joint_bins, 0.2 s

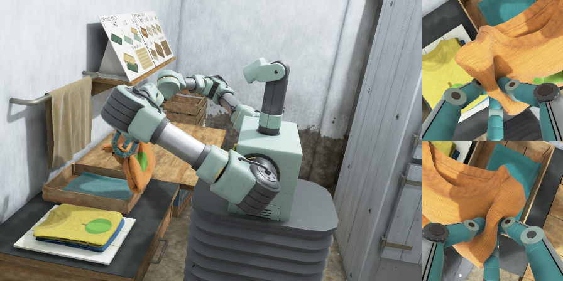R joints 108 59 -90 122 -121 94 -47, 495 -241 1061, 42 15 -89, -8 -98 -20, 5, tips 0 -16 144, 8 1 147, -7 2 146. L joints 117 7 -100 103 -115 83 -18, 495 -82 1060, 40 -17 -90, -6 -98 16, 4, tips 0 15 145, 5 -2 147, -9 0 147. Torso joints 334. Base. Camera 78 1096 1593, 9 -93 -35, -98 -14 11

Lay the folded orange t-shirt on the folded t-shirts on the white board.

128 127 128 128 128 129 129 47 128 128 128 128 128 128 128 128 128 128 129 128 129 128 128 128 55 128 128 128 128 128 128 128 128 128 128 128 128 128
